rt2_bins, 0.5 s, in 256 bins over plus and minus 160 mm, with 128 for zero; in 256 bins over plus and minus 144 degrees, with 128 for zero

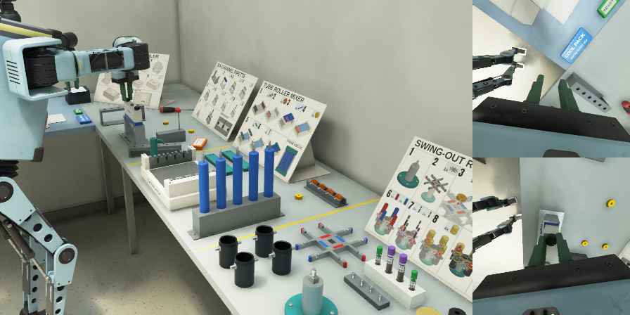R 512 -14 974, 0 -1 -100, 100 0 0, 21. L 418 267 993, -1 1 -100, 100 1 -1, 30. Base. Camera -666 -1689 1508, 69 61 -38, 66 -75 0

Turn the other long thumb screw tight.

0 127 128 128 128 128 127 184 128 128 128 128 128 128 185 128 128 128
